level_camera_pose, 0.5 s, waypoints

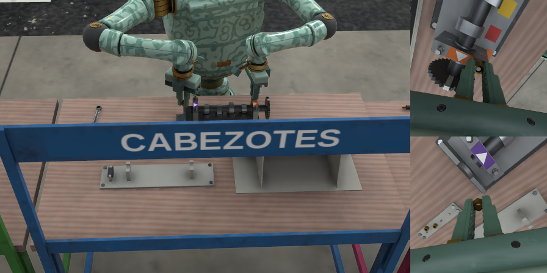R -62 1184 1360, 0 100 1, 90 1 -43, 12. L 187 1212 1438, 0 100 0, -26 0 97, 12. Base. Camera 1359, 1 70 71, 100 -1 0
R484796590500600501590501457012 L547803610500600500474500597012 B500500500

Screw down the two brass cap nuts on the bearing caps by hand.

R495799592499600501598501518009 L547803610500600500474500597009
